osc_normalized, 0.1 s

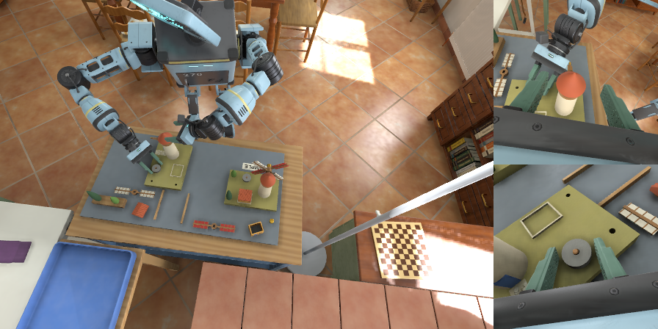R 554 -256 830, 58 58 -58, 71 -71 0, 51. L 505 -128 1038, -34 -80 -50, -92 40 0, 74. Base. Camera 1094 73 1862, -44 9 -89, 12 99 4

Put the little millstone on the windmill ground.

[-0.009, -0.075, 0.062, 0.002, 0.002, -0.035, 0.08, 0.000, 0.000, 0.000, 0.000, 0.000, 0.000, -0.35, 0.000, 0.000, 0.000]
